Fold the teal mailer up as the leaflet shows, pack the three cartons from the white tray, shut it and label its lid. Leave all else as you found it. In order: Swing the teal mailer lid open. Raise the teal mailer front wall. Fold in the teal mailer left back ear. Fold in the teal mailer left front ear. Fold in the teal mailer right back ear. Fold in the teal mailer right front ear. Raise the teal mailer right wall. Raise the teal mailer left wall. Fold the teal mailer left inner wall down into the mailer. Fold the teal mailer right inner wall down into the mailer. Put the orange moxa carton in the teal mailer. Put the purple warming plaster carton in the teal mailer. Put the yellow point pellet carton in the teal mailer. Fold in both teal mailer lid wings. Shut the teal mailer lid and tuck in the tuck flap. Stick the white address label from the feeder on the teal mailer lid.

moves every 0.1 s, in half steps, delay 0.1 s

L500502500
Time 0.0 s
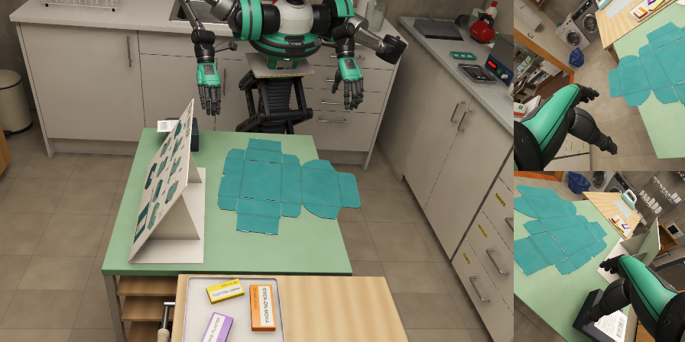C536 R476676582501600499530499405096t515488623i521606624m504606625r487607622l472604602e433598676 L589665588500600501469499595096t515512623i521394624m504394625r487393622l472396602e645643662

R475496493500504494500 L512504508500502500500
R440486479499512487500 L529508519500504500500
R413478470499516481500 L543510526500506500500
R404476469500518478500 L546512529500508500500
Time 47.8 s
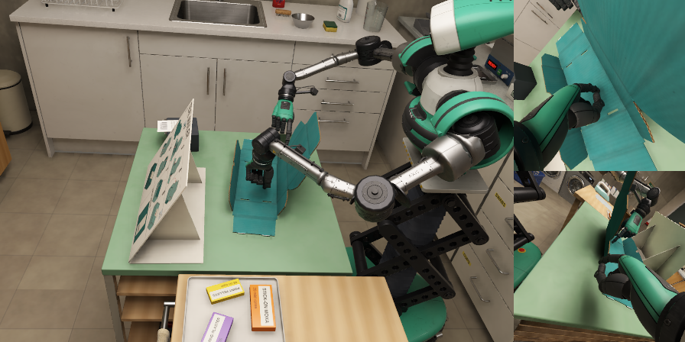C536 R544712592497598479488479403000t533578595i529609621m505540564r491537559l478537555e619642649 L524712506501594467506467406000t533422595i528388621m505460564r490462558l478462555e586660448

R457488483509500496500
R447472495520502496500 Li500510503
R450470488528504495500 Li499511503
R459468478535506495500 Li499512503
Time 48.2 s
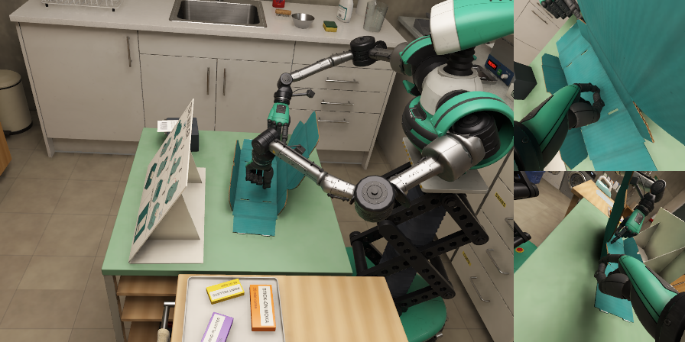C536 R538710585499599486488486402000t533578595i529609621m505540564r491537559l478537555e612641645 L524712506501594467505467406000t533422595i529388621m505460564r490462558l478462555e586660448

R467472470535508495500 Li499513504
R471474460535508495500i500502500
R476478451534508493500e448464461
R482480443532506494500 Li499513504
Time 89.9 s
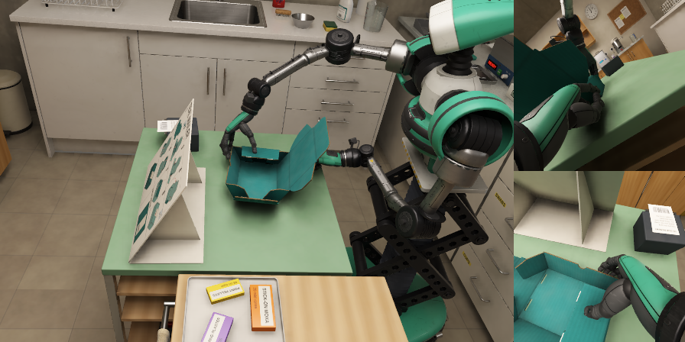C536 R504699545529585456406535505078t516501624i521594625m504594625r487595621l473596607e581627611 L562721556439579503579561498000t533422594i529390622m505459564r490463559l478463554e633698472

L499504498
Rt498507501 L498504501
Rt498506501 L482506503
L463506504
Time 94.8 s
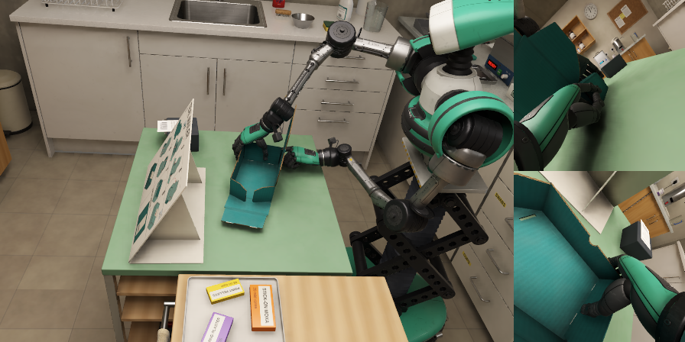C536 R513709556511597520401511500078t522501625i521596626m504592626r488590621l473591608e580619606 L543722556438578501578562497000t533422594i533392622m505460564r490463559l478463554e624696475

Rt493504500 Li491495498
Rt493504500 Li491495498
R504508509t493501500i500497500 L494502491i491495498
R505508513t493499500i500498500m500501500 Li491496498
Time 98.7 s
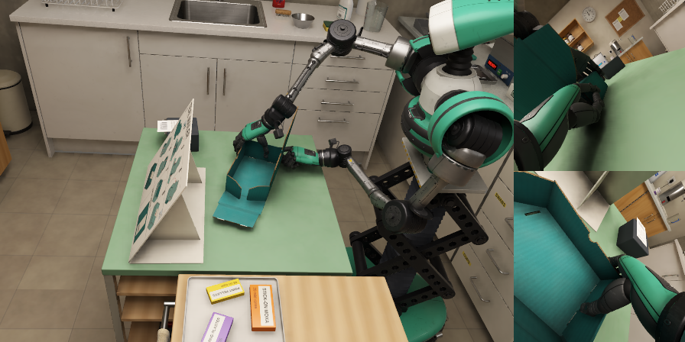C536 R514708559510598519400509501078t525503626i522598625m504595626r487593621l473593608e581619610 L542722556438578502578562495000t533422594i530389621m505460564r490463559l478463554e623695474

R489506477t491512500i499490502 L508500510
R486506471i499491501m500496500r500498500l500498501 L516500517i489496497m500498501
R480492482493502499500t494502499i500495499r500495500l500496501 L540498510500504496500i493498498
R476476499480510497500t496498499m500496500r500494500l500499500 L575494494500522494500i498500499m500500499
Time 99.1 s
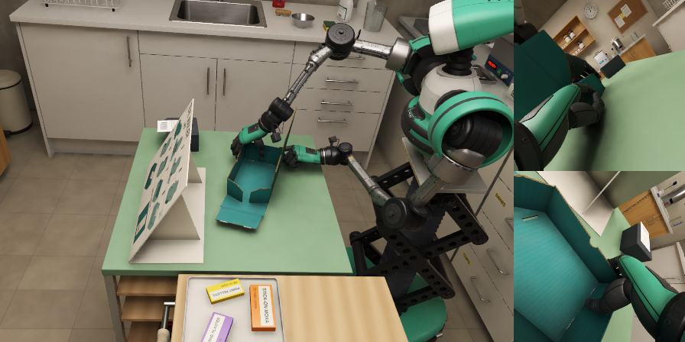C536 R512709554511597520401511500059t519514626i521588627m504591626r488590621l473592608e580621605 L545722559438579501579562498000t533422594i517385619m505459565r490463559l478463554e624696477

R477462511473516496500t497486499i500505499m500502500r500503500l499503499 L593490469498534490500i501501500m500501499e531502399
R483460516468518496500t497482499i500507500m500505500r500507500l500504499 L590486449498538490500i508504502e525490378
R488466513474516495500t498483499i500506500r500507500l500503499 L563488447499532492500i509502502e515482391
R495484509486508497500t498489498l500502499 L530496467i508504502
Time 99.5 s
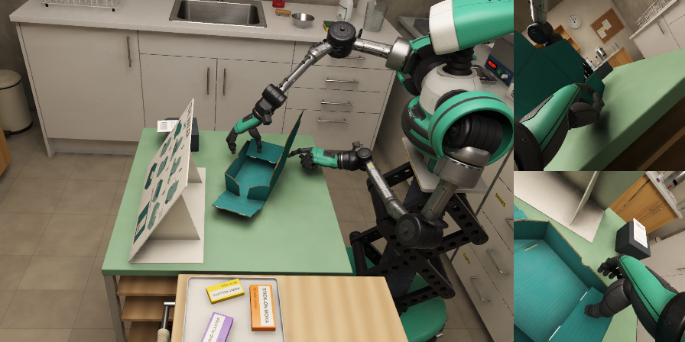C536 R508702555514599502401514507073t515503625i521591626m504591626r487591622l472593608e581621610 L560719554444582512580557481000t533422594i519386619m505459564r490463559l478463554e629696461

R499498503496502500500 Li506503501
Rt500499499 Li504502501
Rt500501500
R502502499t500503501
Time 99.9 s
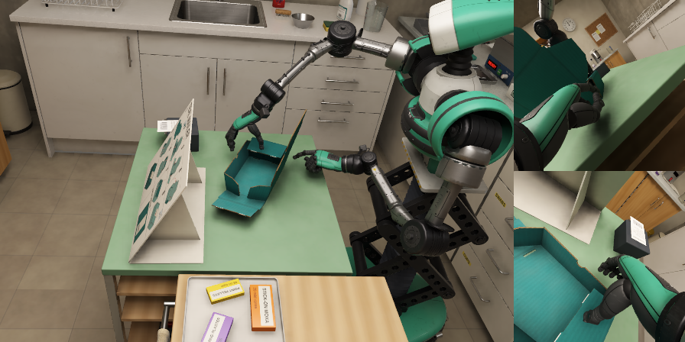C536 R507700556516599495402516510086t514492623i521594626m504594626r487594621l473593608e582620612 L564719550447583516579556476000t533422594i528390621m505459564r490463559l478463554e630694453

R501496502497502499500t500504501 L504500488500504500500
R500482506487508499500t501505501 L518492452499516496500
R501472514476514499500t501505501 L529486415497528493500
R504472520470512499500 L536480395496536491500e498412350
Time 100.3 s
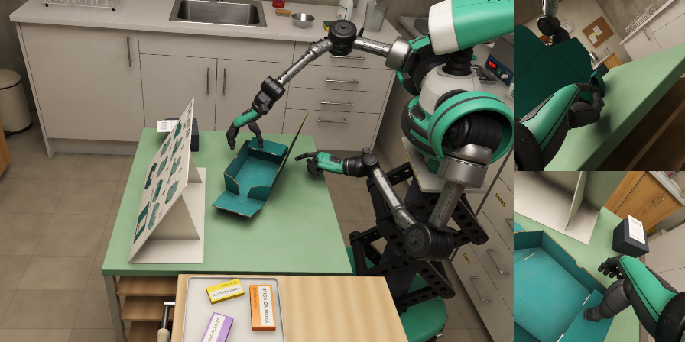C536 R507698556516598489402518513082t515497624i521594626m504594626r487594621l473593608e583620614 L566717544449584519578554470000t533422594i529390621m505459564r490463559l478463554e631692447

R507482523467508503500 L532482403497534493500e498402365
R509494529466504507500 L519488441e500432420
R509502529469500508500 L507498480499506498500e500474474
R506502519481498506500 Le499496498
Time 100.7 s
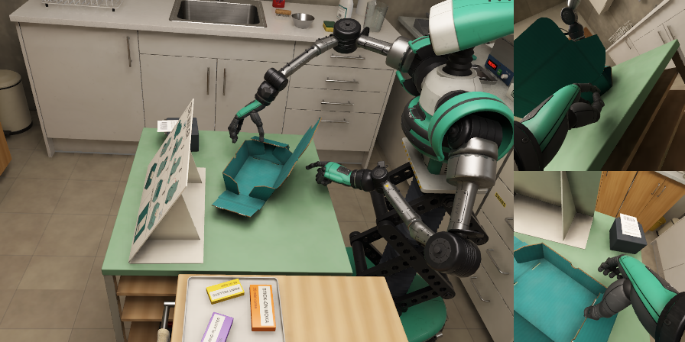C536 R509694560513593467403518513080t515499624i521594626m504594626r487594621l473593608e589622625 L572714528457586526574551455000t533422594i529390621m505459564r490463559l478463554e631676423

hold
Rt499501500
hold
R500502500t500501500
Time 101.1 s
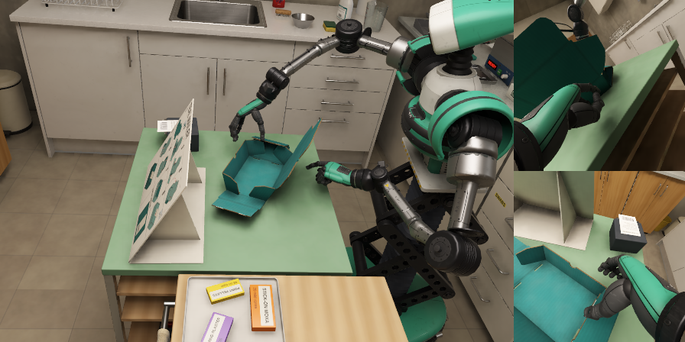C536 R509694562512591461402517511079t515499624i521594626m504594626r487594621l473593608e592623630 L572714529457586526574550455000t533422594i529390621m505459564r490463559l478463554e631676422

hold
hold
R501502502
hold
hold
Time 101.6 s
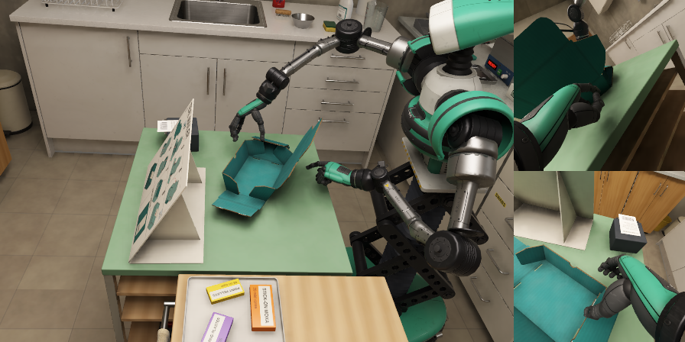C536 R509694562512591461402517511079t515500624i521594626m504594626r487594621l473593608e592623629 L572714529457586526574550455000t533422594i529390621m505459564r490463559l478463554e631676422

R502498510494512491500t499499500i500502500m500502500r500502500l499504499 L500512537504494505500
R504496522489524483500t499495500i500505500m500504500r500505500l499506498 L499524574506486510500
R509508533487530477500m500504500 L499530595507482512500
R510520535489530478500t500498500l500502499 L497530594505482513500e511568608
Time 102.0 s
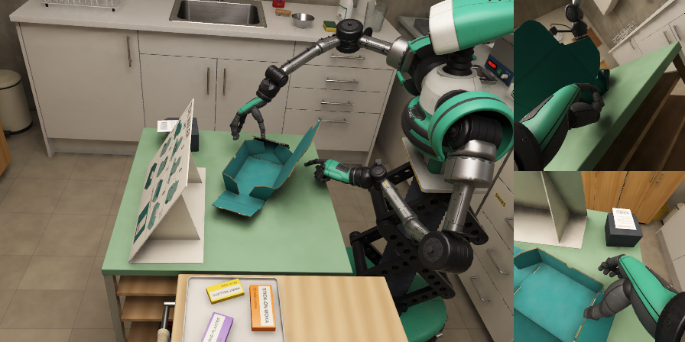C536 R510694564514588456405525520086t515496624i521598626m504597626r487598622l472598606e593624630 L571717538452584526574555461000t533422594i529390621m505459564r490463559l478463554e632683430

R507520523494520485500 L481526583505486513500
L461520569504490509500
L439514548504494505500
R499502496 L429510528
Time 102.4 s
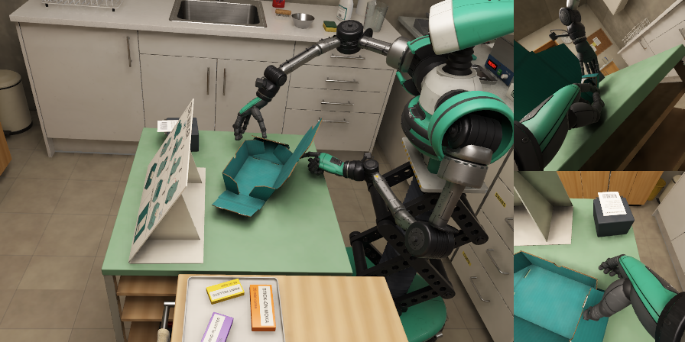C536 R511696568516585450411534530088t515495624i521599626m504598626r487599622l472597606e594625632 L566722554443579523573561469000t533422594i529390621m505459564r490463559l478463554e633694450

R496510489 L448504504
R494516479 L475500486
R493516473 L493500483
R493512471 L497500486
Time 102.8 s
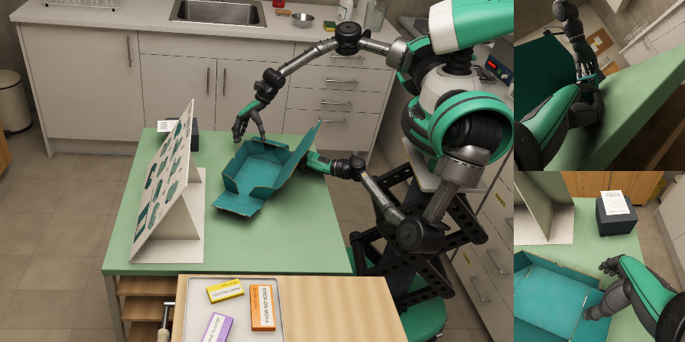C536 R510698565516585450411535530088t515495624i521599626m504598626r487599622l472597606e592626630 L557723554443579524573562470000t533422594i529390621m505459564r490463559l478463554e628694455

R491510471 L496500491
R490508470e485498478 L496502491
R491508471e485498478 L496502491
R490506470e484500476 L498502490
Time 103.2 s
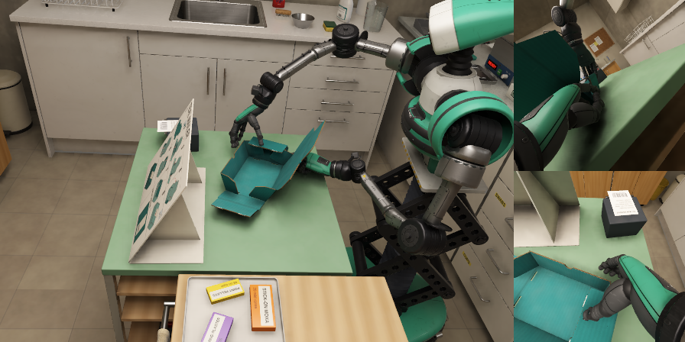C536 R508699560517585450411535530089t515495624i521599626m504598626r487599622l472597606e589626626 L556722552443579524573562470000t533422594i529390621m505459564r490463559l478463554e628694453

R491506471e487502479 L498500490
R492508475e487502479 L497502493
R496508484
hold
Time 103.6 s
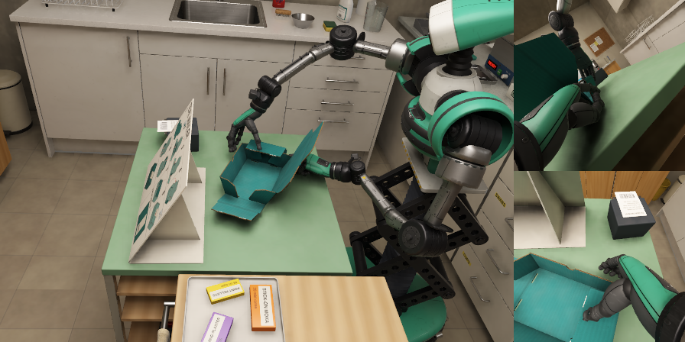C536 R506700554517585450411535530089t515494624i521599626m504598626r487599622l472597606e586627621 L555722551443579524573562470000t533422594i529390621m505459564r490463559l478463554e628693451

Rt500503501
hold
L500500500500498500500
Rt500503500 L499500496500486500500e502506516
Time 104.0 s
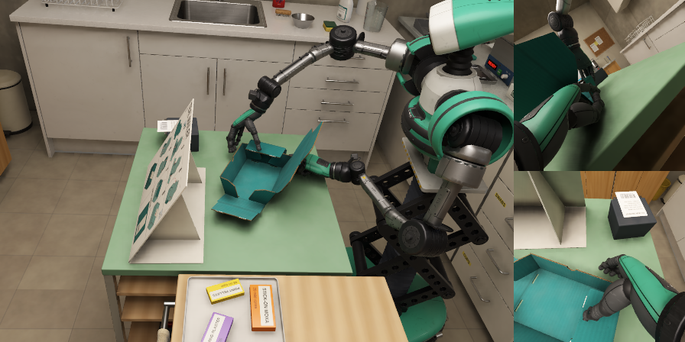C536 R506700554517585450411535530089t515494624i521599626m504598626r487599622l472597606e586627620 L555722551443579524573562470000t533422594i529390621m505459564r490463559l478463554e628693451

Rt500503500 L495498493500476500500
R506504498501498502500 L492498497500480500500
R511504496 L487500501
R514504492502496499500t500503501 L486502503
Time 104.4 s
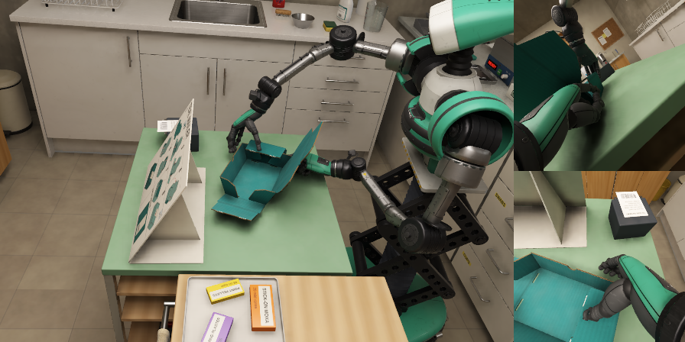C536 R507700554517585450411534529088t516496624i521599626m504598626r487599622l472597606e586627621 L554722550440579517576562479000t533422594i529390621m505459564r490463559l478463554e629695455

R516504491504496499500 L486500503
R516506491t498501500 L486500501
R515504494503496501500t498501500 L486500501
R515504494503496501500 L486500501
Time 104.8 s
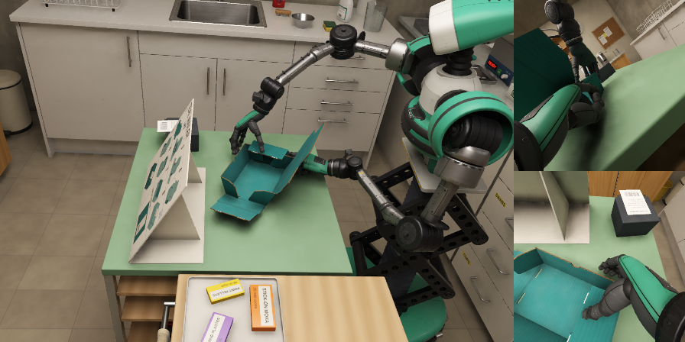C536 R509700552518586452410535528087t516496625i521599626m504598626r487599622l472597606e586626621 L552722550440579516576562480000t533422594i529390621m505459564r490463559l478463554e628695457

R517506493504496500500t497500500 L486500501
R516506491 L484500502
R516506491502496499500t496499500 L484500502m500500501
R515506494502496499500 L484502502
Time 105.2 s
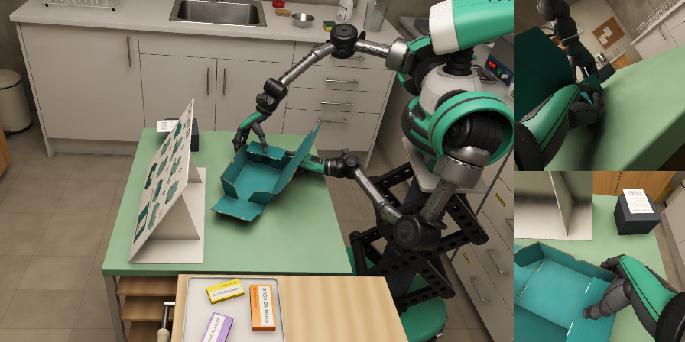C536 R513701550519587454410534526087t517497625i521599626m504598626r487599622l472597606e587626621 L549722551440578516576562480000t533422594i529390621m505460563r490463559l478463554e627695458

R515508494504496499500t496499499i500499500 L486502503m500500501
R511506496t496500499
Rt498502500r500495500l500498501 L494500500
Rt500506501i500497501m500498500r500498500
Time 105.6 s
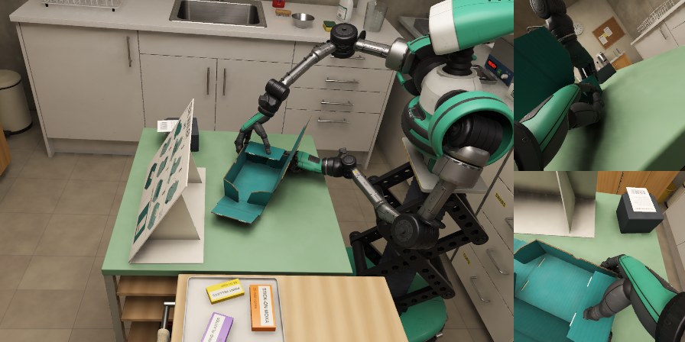C536 R515701550521587456410534525088t515497624i521599625m504600625r488600621l472597606e587625621 L547722551440578516576562480000t533422594i529390621m505460563r490463559l478463554e626695459

Rt500503501i500498501
Ri500498500m500498500r500498501l500498501
Rt500501500
Rt500502500m500498500r500499500 L496502500m500499502
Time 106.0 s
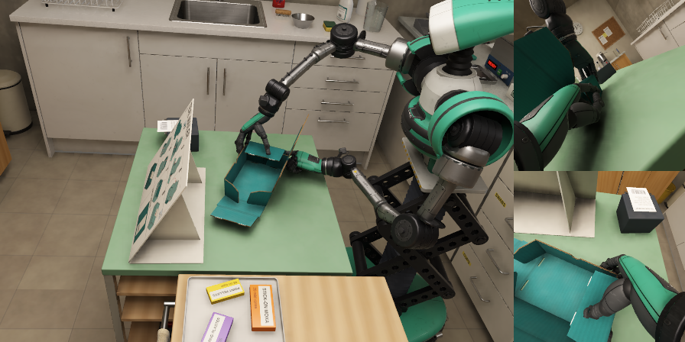C536 R515701550521587456409534525086t515498625i521598626m504599625r488599621l472595607e587625622 L546722551440578516576562479000t533422594i529390621m505460563r490463559l478463554e625695459

Rt500501500 L494502500
Ri500499500 L490502502
Rt499499500 L490502502
R502504499501502502500m500499500r500498501 L492502501499498498500
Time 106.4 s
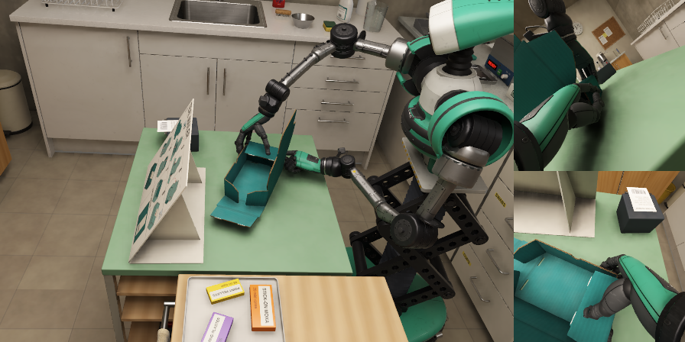C536 R515701550521587456409534525085t516498625i521598625m504599625r488599621l472594607e587625622 L545722552440578516576562480000t533422594i529390621m505460564r490463559l478463554e625695459

R503504497501506504500i500500501 L494502500499492498500
R504504494502512506500t500499500r500499500 L496502501500486500500
R506506493502514506500 L496502501500484500500
R504506494505514507500t500501500i500499500l500499500 L496502501499484498500
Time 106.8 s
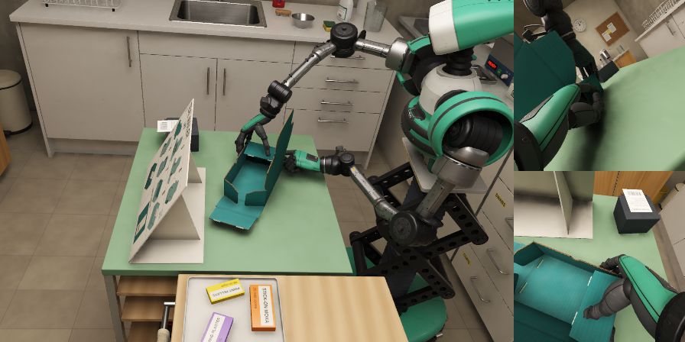C536 R515701549515588456410531530086t515497625i521598626m504599625r488599621l472596607e587625621 L545722552439578512577562484000t533422594i529390621m505460564r490463559l478463554e625695462

R503506492505514507500t500503500i500498499m500498500e494492490 L496502501499484498500m500499500
R503506492503514507500t500504500 L496502501499484498500
R503506492502514506500t500502500 L496502501500484500500
R504506494502510506500t500502500m500498500l499498501 L498502501500486500500m500500501
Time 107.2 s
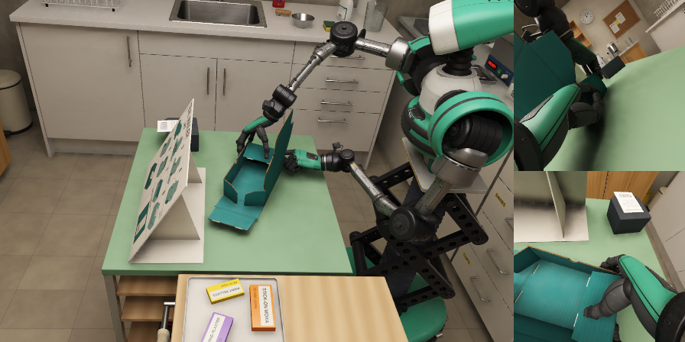C536 R514702548507590457411525539082t515500625i521596625m504598625r488599621l473595607e586623620 L544721552438579505578562493000t533422594i529390621m506459563r490463559l478463554e627696468

R504504494503506501500i500499500m500497500
Rt499500500 L498502501m500500502
hold
hold
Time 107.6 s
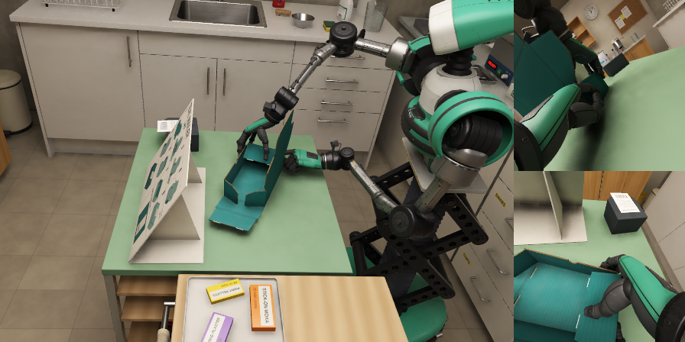C536 R514702548504591458412523542081t515500625i521595625m504598625r488600621l472593608e585623619 L544721552438578502578562497000t533422594i529390621m506460564r490463559l478463554e627697471

R500510496507488495500t500499500
R497516493515476490500t500504500i500498500 L499502498
R497522493523472487500t500508501i500496501m500496501r499497501l501499500
R499520496527474487500e480494456
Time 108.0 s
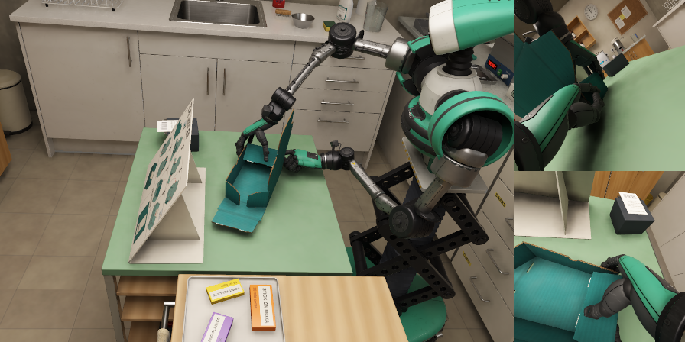C536 R514704547512593466409524535079t516501625i521594625m504597625r488599621l472593608e584624617 L544721551438578502578562497000t533422594i529390621m506460564r490463559l478463554e627697471

R500520500530478490500t499505500m500496500l501499500e481492454 L499502498e494498496
R503520503535480495500t499501500e483492453 Le494498496
R505518507538484498500 L499502498
R508514510539488502500t498499500i500499500m499499500 Lm499499500
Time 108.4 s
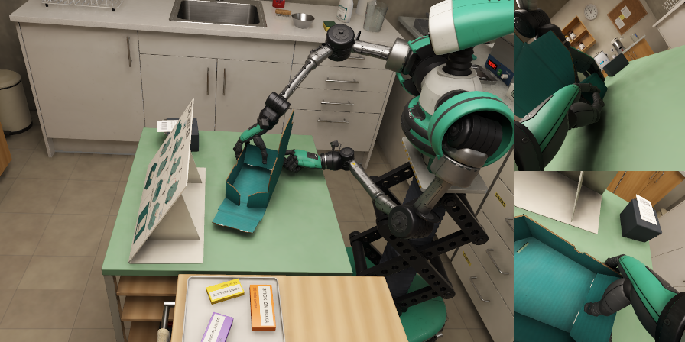C536 R514708548521597490406523526073t517506625i521593626m505594625r487597622l473588610e580623608 L544721551438578502578562497000t533422594i529390621m506460564r490463559l478463554e627696470

R510508513539490506500t498497499
R510506515536492509500i500499500
R509502518525496507500t498496499i499499500 L499502498
R509500518m500501500 L499502496m501500501
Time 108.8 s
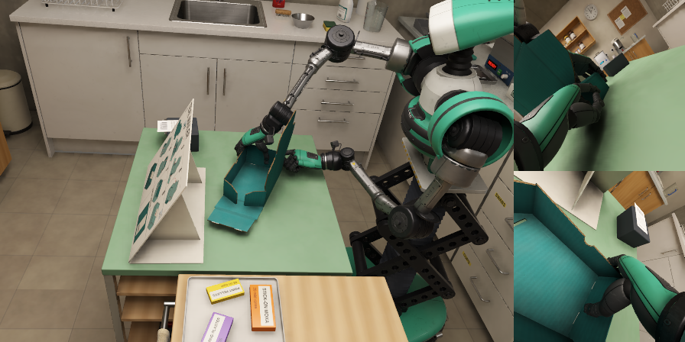C536 R515709551517598513404513525074t518505625i521594626m504593625r487597622l474587610e578621600 L544721551438578502578562497000t533422594i529390621m505459564r490463559l478463554e627696470

R508498520t497497500 L498502494
R510498520i500499500 L495502493
R507498519t495497500 L494502491
R507500519e506488515 L494502491
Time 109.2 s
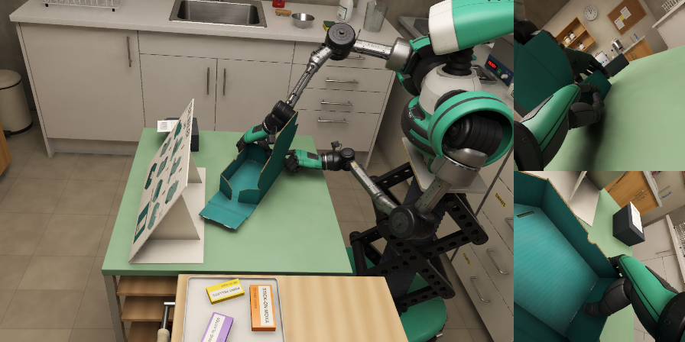C536 R517708555515597517404511526076t522504625i521595625m504594625r487597622l474588610e579619601 L544721551438578503578562496000t533422594i531391621m505460563r490463559l478463554e627696470

R508500514i500499500 L494502491501498497500
hold
Li494499500m500499502
Li493498500
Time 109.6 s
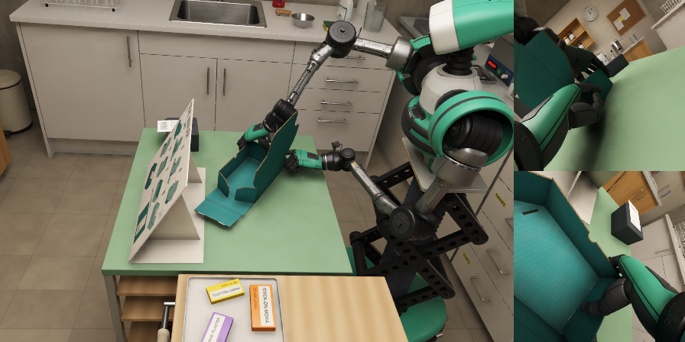C536 R517708556515597517404511526076t525504625i521596625m504594625r487597622l474588610e579618603 L544721551438578504578562495000t533422594i533391621m505460564r490463559l478463554e627696469

Li492498500
hold
Li493498499
Lm500499501
R504504505500496500500 Li492499499
R504502505500494500500 L493504494501492497500
R505502507500490500500 L494504496501486497500i491499500
R505502507502484499500 L494504496502482499500i491500501
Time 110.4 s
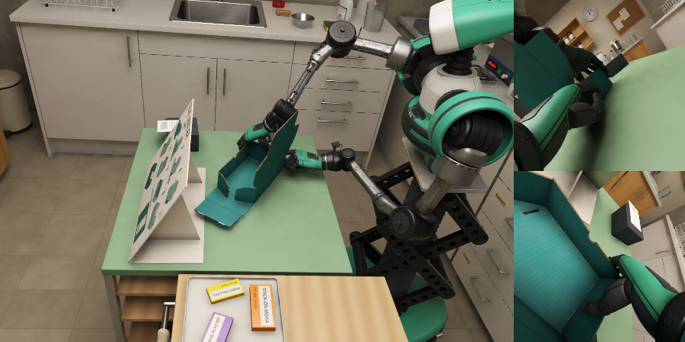C536 R517708556515597517404510525076t525504625i521596625m504594625r487597622l474588610e579618603 L544721551438578503578562496000t533422594i533390621m506460564r490463559l478463554e627696469

R507500506502480499500 L493502499502478499500i490500501
R506500504500476500500 L494502500501474497500
R505500502500474500500 L494504500501470497500i489500500
R505502502502472499500 L494504502501468497500
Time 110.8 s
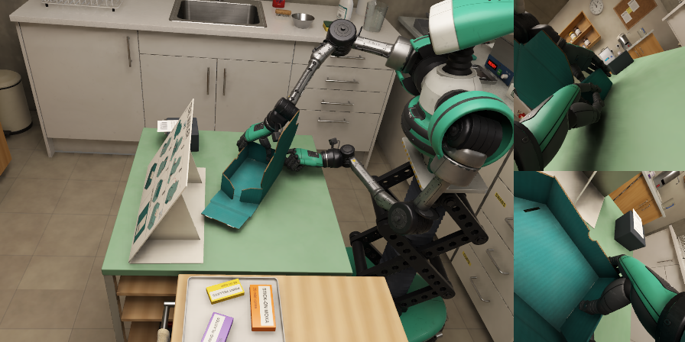C536 R517707556513597519401510514075t529505625i521597625m504594625r487597622l474588610e580617605 L545721552438578497578563504000t533422594i533390621m506459564r490463559l478463554e628697476

R505504502502472499500 L494504502501468497500i488500500e485492555
R503504503500476500500 L494504500501470497500e476488548
R503504503500478500500 L493504499501472497500i487500500
R501502504502482499500 L495504498501476497500i487500500e484488536
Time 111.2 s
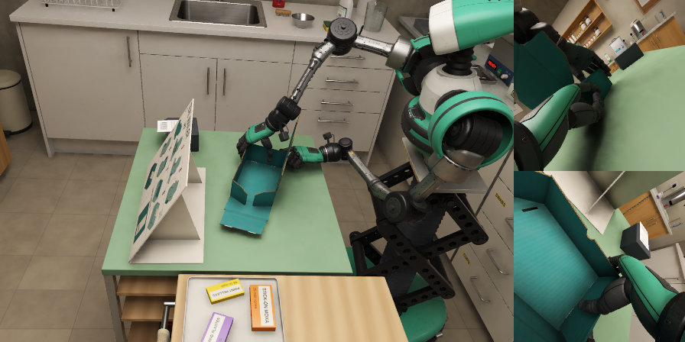C536 R517707554510597521401510497074t530506625i521596625m504594625r487597622l474588610e581617607 L545721554439578486576563517000t533422594i532390621m506460564r490463559l478463554e626695486

R503504507502486499500e502494506 L496504495503480497500m499500501
Li486501500
R500502511501494502500 Li486501500
Li485501500
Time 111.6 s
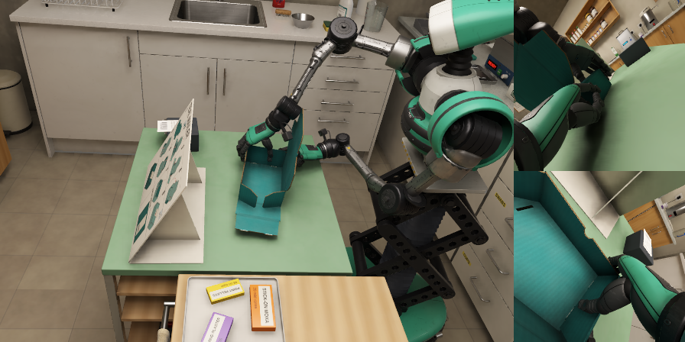C536 R517707553508597521401511489074t531506625i521596625m504594625r487597622l474588610e581616607 L544721555441578481575562523000t533422594i531390621m505460564r490463559l478463554e623693491

L497504488502492499500
Lm500499502
Li486501500e493498499
R500504515 L497504486
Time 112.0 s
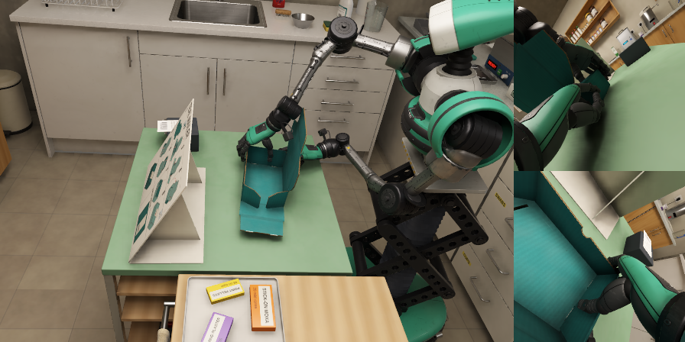C536 R517707553507597521401510488074t531506625i521595625m504594625r487597622l474588610e581616607 L544721555441578480575562523000t533422594i529390621m505460563r490463559l478463554e623693491

L496504484i486502500m501499502e487496494
R500506517i500498500m500499500l499503499 L496504484e486496493
R500506517 L495504483m500498502e486496493
Rt482495500 Le492498497
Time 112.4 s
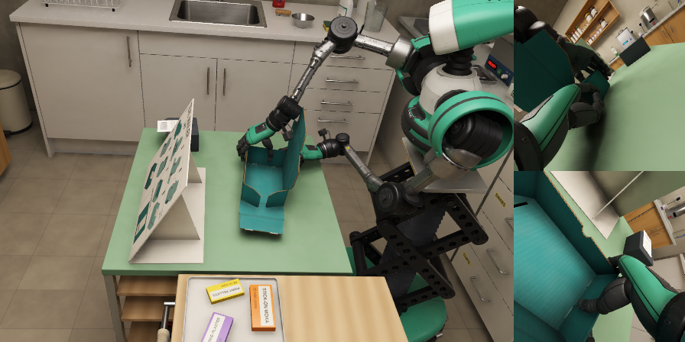C536 R517707553507598521401510488074t533506625i521595625m504594625r487597622l474588610e581616608 L544721555441578480575562523000t533422594i529390621m506460563r490463559l478463554e621693490

hold
hold
R502510516
R502516516e503516514 Lm500499503e488498498
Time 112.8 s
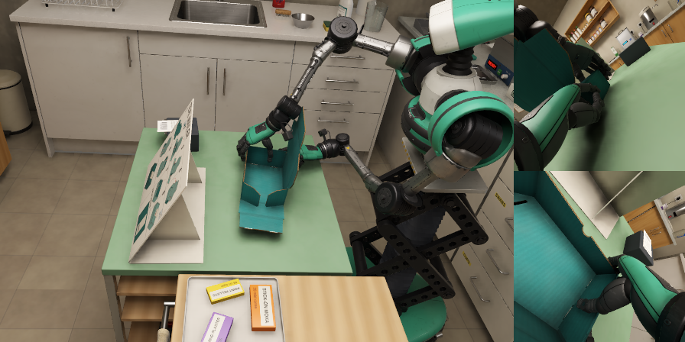C536 R517707553508598521401510488073t534506625i521594625m504594625r487597622l473588610e581616608 L544721555441578480575562523000t533422594i529390621m506460563r490463559l478463554e620692490

R501520514e501526514
R501524514e501526514 L494506485e483496496
R501524514e503518512 Lm500498503e484494498
R502524516503496501500t482496500
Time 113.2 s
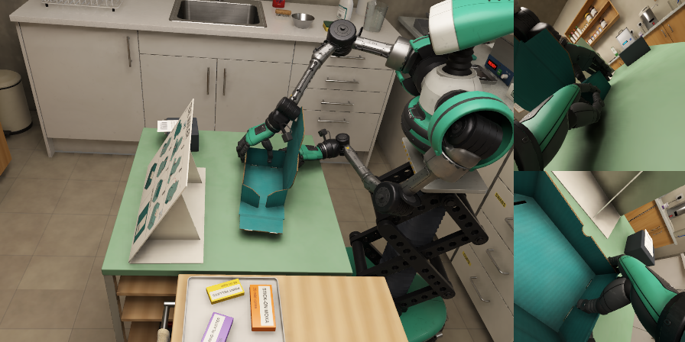C536 R517708553508597521401511489074t533505624i521594625m504593625r487597622l473588610e581619609 L544721555441578480575562523000t533422594i528392622m506460564r490463559l478463554e618692489

R504522516 Li486499499
Li486498499
hold
hold
